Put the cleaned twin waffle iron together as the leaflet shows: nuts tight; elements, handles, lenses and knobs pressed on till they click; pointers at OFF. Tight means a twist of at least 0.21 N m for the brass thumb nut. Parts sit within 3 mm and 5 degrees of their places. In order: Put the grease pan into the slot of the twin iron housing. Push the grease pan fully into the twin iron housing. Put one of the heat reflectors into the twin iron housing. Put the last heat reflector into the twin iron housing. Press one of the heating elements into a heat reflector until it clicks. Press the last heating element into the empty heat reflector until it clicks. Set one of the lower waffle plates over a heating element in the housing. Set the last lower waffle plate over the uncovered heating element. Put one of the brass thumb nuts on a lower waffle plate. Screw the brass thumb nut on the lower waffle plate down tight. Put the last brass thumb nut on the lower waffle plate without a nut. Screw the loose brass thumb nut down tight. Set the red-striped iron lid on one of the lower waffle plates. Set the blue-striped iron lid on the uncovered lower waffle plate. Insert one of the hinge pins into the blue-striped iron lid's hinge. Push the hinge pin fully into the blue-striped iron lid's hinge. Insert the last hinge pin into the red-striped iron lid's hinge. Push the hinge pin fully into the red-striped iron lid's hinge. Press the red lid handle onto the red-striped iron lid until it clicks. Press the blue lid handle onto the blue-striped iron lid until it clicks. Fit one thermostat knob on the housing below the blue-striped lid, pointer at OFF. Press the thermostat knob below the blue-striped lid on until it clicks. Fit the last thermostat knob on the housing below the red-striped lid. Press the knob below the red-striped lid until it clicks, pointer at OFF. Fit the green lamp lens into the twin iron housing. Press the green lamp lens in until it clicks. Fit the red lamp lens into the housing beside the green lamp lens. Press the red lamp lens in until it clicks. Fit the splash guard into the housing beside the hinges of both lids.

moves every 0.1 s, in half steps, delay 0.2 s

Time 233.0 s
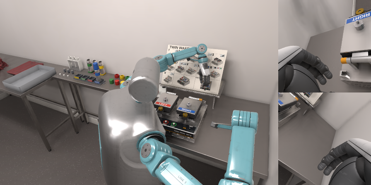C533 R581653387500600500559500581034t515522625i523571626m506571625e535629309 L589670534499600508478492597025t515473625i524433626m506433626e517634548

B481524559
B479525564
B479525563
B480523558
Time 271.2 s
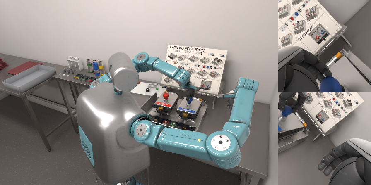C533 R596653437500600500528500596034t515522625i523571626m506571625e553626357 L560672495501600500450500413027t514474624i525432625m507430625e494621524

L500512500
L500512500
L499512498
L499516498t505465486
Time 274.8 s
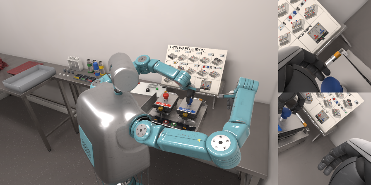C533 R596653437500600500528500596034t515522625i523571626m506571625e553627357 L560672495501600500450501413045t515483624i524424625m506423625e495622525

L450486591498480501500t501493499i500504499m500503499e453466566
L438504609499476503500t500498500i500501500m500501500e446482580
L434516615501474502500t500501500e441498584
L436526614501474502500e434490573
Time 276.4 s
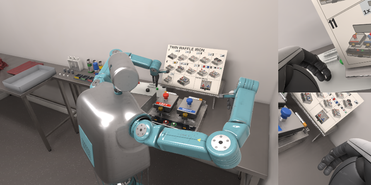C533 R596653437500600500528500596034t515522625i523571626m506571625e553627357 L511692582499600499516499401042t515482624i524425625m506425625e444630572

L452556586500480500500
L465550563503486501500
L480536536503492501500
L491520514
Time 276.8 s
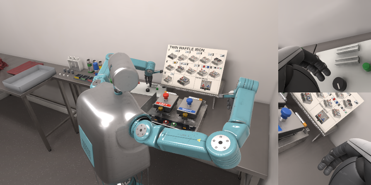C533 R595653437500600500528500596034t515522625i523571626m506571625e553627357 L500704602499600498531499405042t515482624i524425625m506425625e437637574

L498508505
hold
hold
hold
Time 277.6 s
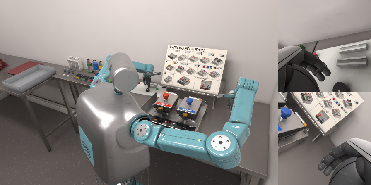C533 R596653437500600500528500596034t515522625i523571626m506571625e553627357 L498711605499600499534500406042t515482624i524425625m506425625e438640575

L502530499
L500526500t500498500i500503500m500503500
L500516500t500492500i500509500m500508500
L500506500t500489500i500512500m500512500
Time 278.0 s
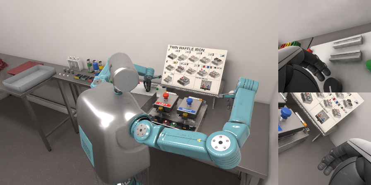C533 R596653437500600500528500596034t515522625i523571626m506571625e553627357 L499718605500600500534500406041t515481624i524425625m506425625e439643575

Lt500490500i500505500m500507500
L500500500t500501500m500501500
Lt501487497i499506498m500505498
Lt503473491i498514495m499513494
Lt504463485i497519494m499518492
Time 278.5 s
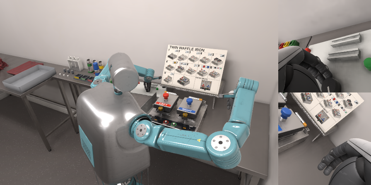C533 R596653437500600500528500596034t515522625i523571626m506571625e553627357 L499719605500600500534500406029t515476625i524432626m506432626e440643575

hold
Lt504464485i497520494m500518493
L498502501i497521493
hold
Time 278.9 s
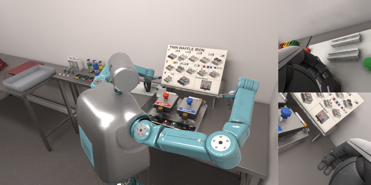C533 R596653437500600500528500596034t515522625i523571626m506571625e553627357 L499719605500600500534500406025t515473624i524433625m506434625e440643575

hold
L500482500t503466486i498519493m499516493e496486500
L499456498500502500500t503467487i498518494e489472500
R500500500 L506424487500510500500t503469488
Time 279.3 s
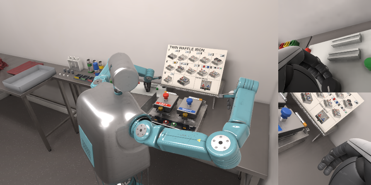C533 R596653437500600500528500596034t515522625i523571626m506571625e553627357 L499718605500600500534500406025t515474624i523434626m507434625e439642575

L512404471500522500500i497517494m499515493
L521396449500540500500t503470489m500515494
L529400426500556500500
L535410411500566500500e472462494
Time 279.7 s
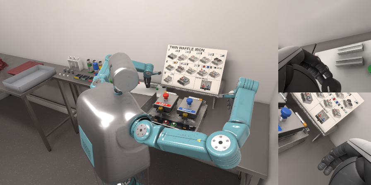C533 R596653437500600500528500596034t515522625i523571626m506571625e553627357 L500701601500600500522500403025t515474624i524434625m506434625e433634575

L540422400498574501500e480462493
L542434395498580501500
L543444392500582500500
L543454391498582501500t503470489i497516495
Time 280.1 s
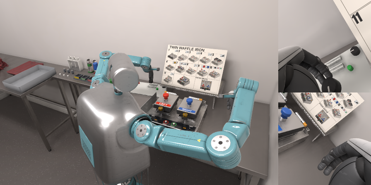C533 R596653437500600500528500596034t515522625i523571626m506571625e553627357 L508682581500600500472500404025t515474624i524434625m507434625e429627573

L544460390498582501500e509478494
L545466392498582501500m499514494
L543472391498582501500
L545478392497582499500
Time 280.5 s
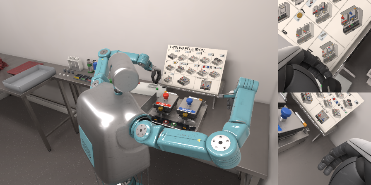C533 R596653437500600500528500596034t515522625i523571626m506571625e553627357 L517672558500600501422500438025t515474624i524434625m507434625e431623572

L545480392497582499500
L545484392497582499500e558492488
L546488389498582501500e571492483
L546492389498582501500
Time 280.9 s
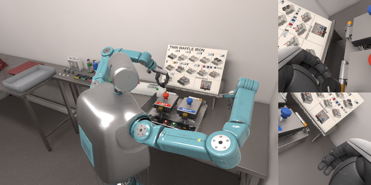C533 R596653437500600500528500596034t515522625i523571626m506571625e553627357 L526667534500600501400500494025t515474624i524434626m506434625e440621570

L545498392496582501500
L545502392496580500500
L543508392497580499500
L543514391499582498500e610534441
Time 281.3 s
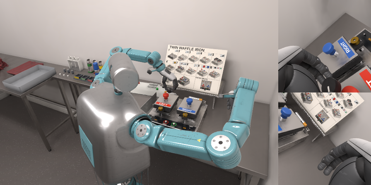C533 R596653437500600500528500596034t515522625i523571626m506571625e553627357 L535666511499600500415499552025t515474624i524434626m506434625e460624565

L543520392499582498500e610538426
L543530392499582498500e611540406
L541540393500582500500
L541558398500578500500
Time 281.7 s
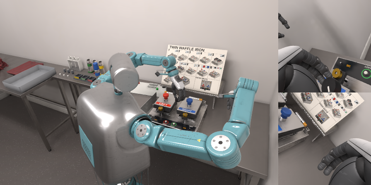C533 R596653437500600500528500596034t515522625i523571626m506571625e553627357 L544669487499600500460500592025t515474624i524434626m506434625e483632549

L540576405499570498500
L529586428499554498500
L516586455501534497500
L509564479501516497500
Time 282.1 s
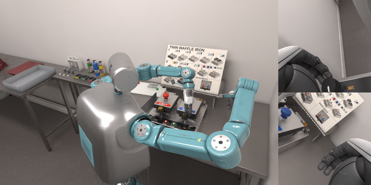C533 R596653437500600500528500596034t515522625i523571626m506571625e553627357 L552683466499600500514501599025t515474624i524434626m506434625e500644521

L504538494
L502516499
L500504500499500498500
L501500502
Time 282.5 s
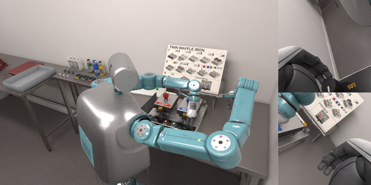C533 R596653437500600500528500596034t515522625i523571626m506571625e553627357 L554695462499600500525500597025t515474624i524434626m506434625e501649515

hold
hold
L502502499
L502504499500502500500
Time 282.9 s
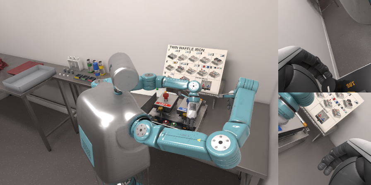C533 R596653437500600500528500596034t515522625i523571626m506571625e553627357 L554695462500600500525500597025t515474624i524434626m506434625e501649516

L500508500
L500510500
L500510500e499498503
L501512502
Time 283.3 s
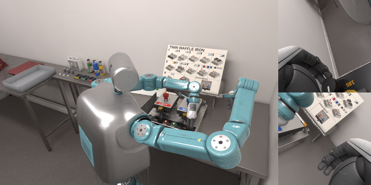C533 R596653437500600500528500596034t515522625i523571626m506571625e553627357 L554697462500600500526500597025t515474624i524434626m506434625e501650515

L501510502
L501510502
L500512500
L500512500
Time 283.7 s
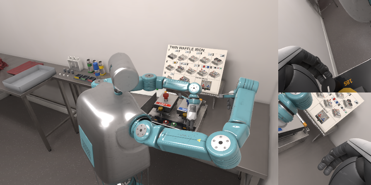C533 R596653437500600500528500596034t515522625i523571626m506571625e553627357 L554699462500600500526500597025t515474624i524434626m506434625e501650515

L501516502
L501520502t504469488i498517494m499515494
L501522502
L501524502t504466486i498519493m499517493
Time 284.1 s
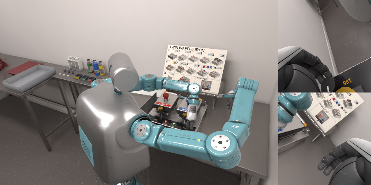C533 R595653437500600500528500596034t515522625i523571626m506571625e553627357 L554699462500600499526501597025t515474624i524434625m506434625e501651515

L503520501t503466486i497518494m500518493
L503524501t503466485m500518492
L504528500
L504532500
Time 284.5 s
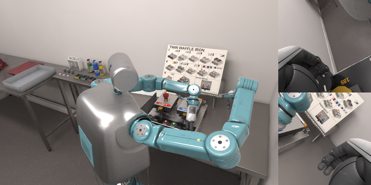C533 R595652437501600500528500596034t515522625i523571626m506571625e553627357 L554701462500600500526500596022t517472623i524436625m506434625e501652515

L504536500
L504502500
hold
hold
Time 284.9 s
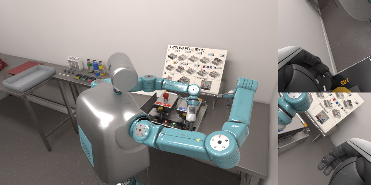C533 R595653437500600500528500596034t515522625i523571626m506571625e553627357 L553701462500600500527500596021t518472623i524437625m506434624e501652515

hold
hold
hold
L505502502499512498500t497471489i498515495m499515494
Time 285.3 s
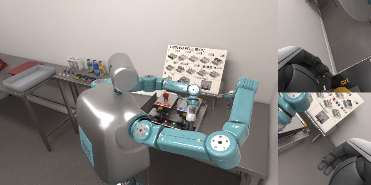C533 R595653437500600500528500596034t515522625i523571626m506571625e553627357 L553701462499600500526500596021t521471623i524437625m506434624e501652515

L507502502501524497500t496472489
L506504500502528499500
L503504503500522500500t496473490i497514495m500515494
L501504504499514498500
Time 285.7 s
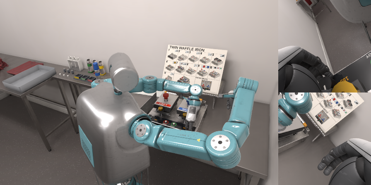C533 R595653437501600500528500596034t515522625i523571626m506571625e553627357 L554701462500600500539500592021t520471623i525436625m505434625e502651508

Lt496475491m500514494
Lt497476492i497512496
L503504503502500499500t498475491
Lt499474490i498513495m500515494
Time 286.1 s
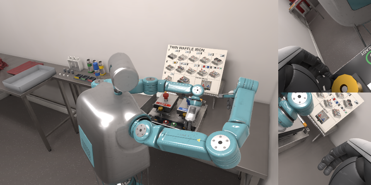C533 R595653437500600500528500596034t515522625i523571626m506571625e553627357 L553701462500600499545501589022t518472624i524437625m506433625e502651506

Lt499472489i498514495m500516493
Lt500469487i498516494m500518492
L504504500502492499500t500468486i497516494m500519492
L504502500502486499500t500467486
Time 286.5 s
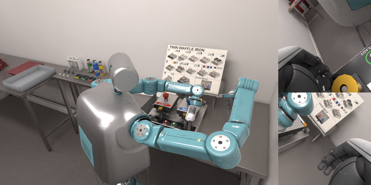C533 R595653437500600500528500596034t515522625i523571626m506571625e553627357 L553701462500600500545500589021t518471623i524437625m505433625e502651506

L505502502500484500500
L505504502500484500500t500468487e495496526
Lt500469487m500518492
Lt499473490i497514496m500516494
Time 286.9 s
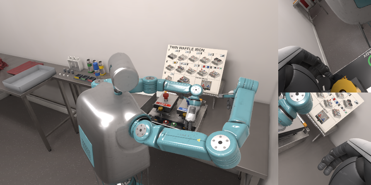C533 R595653437500600500528500596034t515522625i523571626m506571625e553627357 L553701462500600500536500593021t518471624i525437625m506433625e502651512

hold
hold
L502500499500500500500t499476491i497512496m500515494
hold
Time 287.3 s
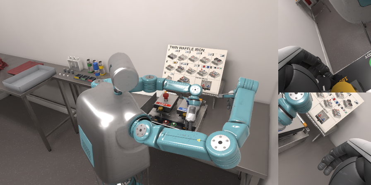C533 R595653437500600500528500596034t515522625i523571626m506571625e553627357 L553701462500600500535500594022t518471624i525437625m506433625e502651512

L503502501
hold
L500500500
hold
hold
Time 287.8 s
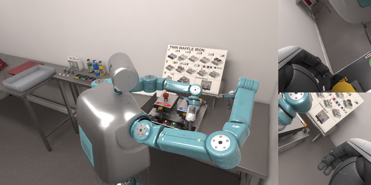C533 R595653437500600500528500596034t515522625i523571626m506571625e553627357 L553701462500600500535500594022t517472624i524437625m507433625e502651512

hold
Lt501476492
Lt500488497i499505498m500507498
Lt500501500i500499500m500500501
Lm500499500
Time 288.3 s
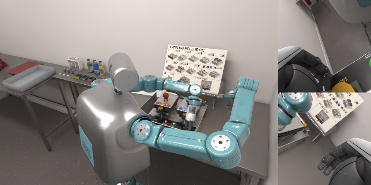C533 R596653437500600500528500596034t515522625i523571626m506571625e553627357 L553701462500600500535500594022t517472624i524437625m507433625e502651513

Lt500501500i500498500m500498500
Lt500501500i500498500m500498500
Lt500503500i500497500m500497500
Lt499508500i499490500m500492500
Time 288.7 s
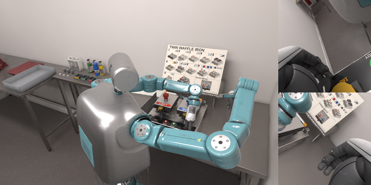C533 R596653437500600500528500596034t515522625i523571626m506571625e553627357 L553701462500600500535500594027t517474624i524435625m507431625e502651513

Lt499506500i499492500m500491499
Lt499504500m500492499
Lt499501500
L502488499m500502500
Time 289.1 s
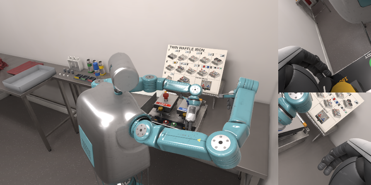C533 R596653437500600500528500596034t515522625i523571626m506571625e553627357 L553701462500600500535500594041t516480624i524426625m507423625e502651513

L503472501500498500500m500504501
L502466495m500504501
L498474484
L493486471
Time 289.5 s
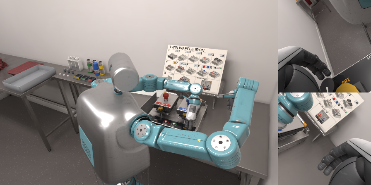C533 R596653437500600500528500596034t515522625i523571626m506571625e553627357 L554697462500600500534500594041t516481624i524426625m507424625e502648512

L492496464
L495502472
hold
L499502498
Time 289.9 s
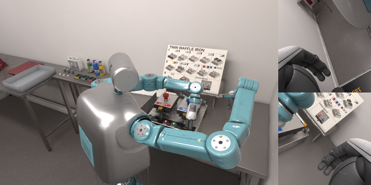C533 R596653437500600500528500596034t515522625i523571626m506571625e553627357 L552694456500600500534500594041t516481624i524426625m507425625e502648510

hold
hold
L500502500
L500506500
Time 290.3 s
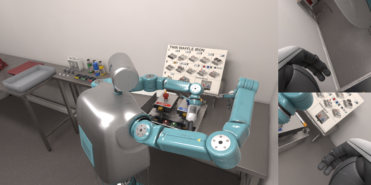C533 R596653437500600500528500596034t515522625i523571626m506571625e553627357 L552695455500600500534500594041t516481624i524426625m507425625e502648510

L500508500
L500510500
L500508500502498499500
L503506501500494500500
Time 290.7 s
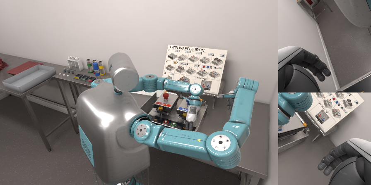C533 R596653437500600500528500596034t515522625i523571626m506571625e553627357 L552696455500600500534500594041t516481624i524426625m507425625e502649510

L503506501500490500500
L503506501500488500500
L503506501500490500500t499499501
hold
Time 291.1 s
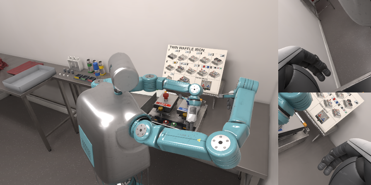C533 R596653437500600500528500596034t515522625i523571626m506571625e553627357 L552696455500600501528499596041t515481624i524426625m507425625e502649512

L500506500498498501500
hold
hold
L501508502t500499500
L501512502
